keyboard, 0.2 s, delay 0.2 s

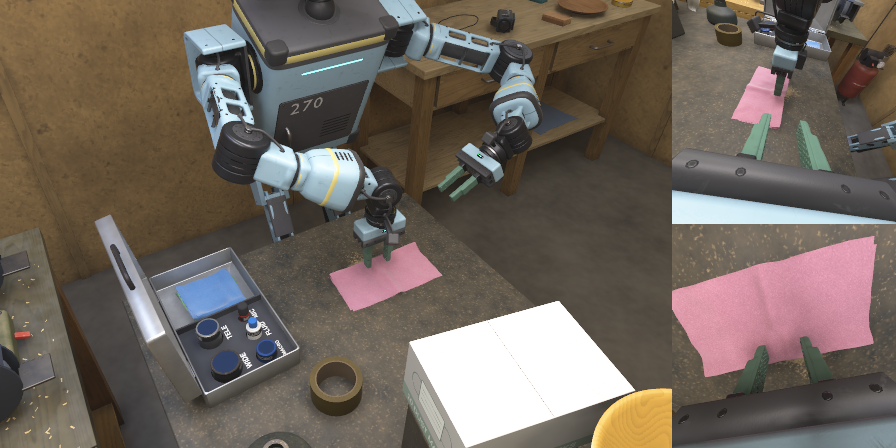R 95 896 930, -1 100 0, -89 -1 -46, 42. L 269 783 1046, -76 47 -44, -50 0 87, 34. Base. Camera 930, 0 65 76, 100 0 0

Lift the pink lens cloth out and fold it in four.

R> f1 z8
